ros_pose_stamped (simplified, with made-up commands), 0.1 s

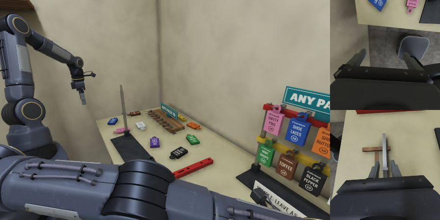R 554 -441 71, 0 68 -74, 100 3 2, 32. L 290 508 224, 0 0 -100, 0 -100 0, 110. Base. Camera 246 -620 559, 45 81 -38, 87 -49 -2
right_pose: {position: {x: 0.5536, y: -0.4409, z: 0.0707}, orientation: {x: -0.647, y: -0.671, z: -0.259, w: 0.254}}
right_gripper: {position: 0.0315}
left_pose: {position: {x: 0.2903, y: 0.5079, z: 0.2242}, orientation: {x: 1.000, y: 0.000, z: -0.001, w: 0.000}}
left_gripper: {position: 0.1100}
base: {forward: 0.0000, left: 0.0000, turn_left: 0.000}

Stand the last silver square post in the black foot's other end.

right_pose: {position: {x: 0.5523, y: -0.4440, z: 0.0562}, orientation: {x: -0.653, y: -0.653, z: -0.269, w: 0.273}}
left_pose: {position: {x: 0.2904, y: 0.5080, z: 0.2242}, orientation: {x: 1.000, y: 0.000, z: -0.001, w: 0.000}}
base: {forward: -0.0002, left: -0.0001, turn_left: 0.000}
